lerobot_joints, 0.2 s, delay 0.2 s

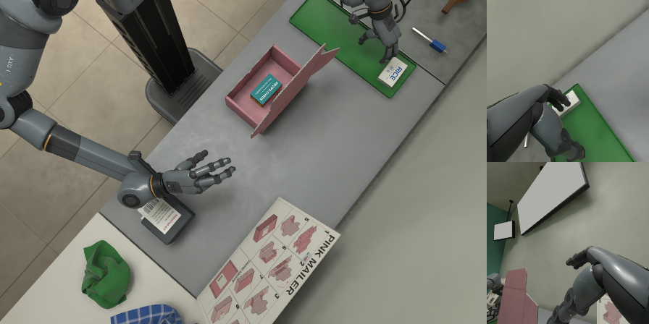R joints -7 65 -23 97 8 49 83, 507 -261 264, 24 91 -34, 68 9 73, 96, tips 17 -13 122, 29 102 125, 6 107 125, -13 40 67. L joints 35 67 -61 88 42 -35 51, 636 367 77, 0 0 -100, -100 -2 0, 77, tips 17 0 123, 28 -93 125, 6 -93 125, -13 -40 66. Torso joints 805. Base. Camera 626 -299 1011, -8 11 -99, 76 64 1
{"right_j1.pos": -6.8, "right_j2.pos": 64.8, "right_j3.pos": -23.4, "right_j4.pos": 97.3, "right_j5.pos": 7.9, "right_j6.pos": 48.8, "right_j7.pos": 83.4, "right_grip.pos": 100, "right_thumb_x.pos": 17.0, "right_thumb_y.pos": -12.9, "right_thumb_z.pos": 121.9, "right_index_x.pos": 28.6, "right_index_y.pos": 102.0, "right_index_z.pos": 124.8, "right_middle_x.pos": 5.6, "right_middle_y.pos": 107.5, "right_middle_z.pos": 124.8, "right_ring_x.pos": -13.1, "right_ring_y.pos": 40.4, "right_ring_z.pos": 67.1, "left_j1.pos": 35.3, "left_j2.pos": 66.6, "left_j3.pos": -61.2, "left_j4.pos": 87.7, "left_j5.pos": 41.8, "left_j6.pos": -35.0, "left_j7.pos": 50.6, "left_grip.pos": 80, "left_thumb_x.pos": 16.7, "left_thumb_y.pos": 0.0, "left_thumb_z.pos": 123.4, "left_index_x.pos": 27.8, "left_index_y.pos": -92.9, "left_index_z.pos": 124.8, "left_middle_x.pos": 5.6, "left_middle_y.pos": -93.3, "left_middle_z.pos": 124.5, "left_ring_x.pos": -13.1, "left_ring_y.pos": -40.2, "left_ring_z.pos": 66.4, "t1.pos": 805.1, "forward.pos": 0.0, "left.pos": 0.0, "turn_left.pos": 0.0}

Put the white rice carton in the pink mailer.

{"right_j1.pos": -6.8, "right_j2.pos": 64.8, "right_j3.pos": -23.4, "right_j4.pos": 97.2, "right_j5.pos": 7.9, "right_j6.pos": 48.9, "right_j7.pos": 83.4, "right_grip.pos": 100, "right_thumb_x.pos": 17.3, "right_thumb_y.pos": -12.7, "right_thumb_z.pos": 122.1, "right_index_x.pos": 29.0, "right_index_y.pos": 105.8, "right_index_z.pos": 124.0, "right_middle_x.pos": 5.6, "right_middle_y.pos": 106.6, "right_middle_z.pos": 124.4, "right_ring_x.pos": -13.0, "right_ring_y.pos": 39.8, "right_ring_z.pos": 67.4, "left_j1.pos": 49.8, "left_j2.pos": 49.4, "left_j3.pos": -65.9, "left_j4.pos": 55.7, "left_j5.pos": 60.3, "left_j6.pos": -31.7, "left_j7.pos": 29.0, "left_grip.pos": 80, "left_thumb_x.pos": 16.8, "left_thumb_y.pos": 0.1, "left_thumb_z.pos": 123.4, "left_index_x.pos": 27.7, "left_index_y.pos": -92.4, "left_index_z.pos": 124.8, "left_middle_x.pos": 5.6, "left_middle_y.pos": -92.7, "left_middle_z.pos": 124.5, "left_ring_x.pos": -13.3, "left_ring_y.pos": -40.0, "left_ring_z.pos": 65.8, "t1.pos": 805.1, "forward.pos": 0.1, "left.pos": 0.0, "turn_left.pos": 0.0}
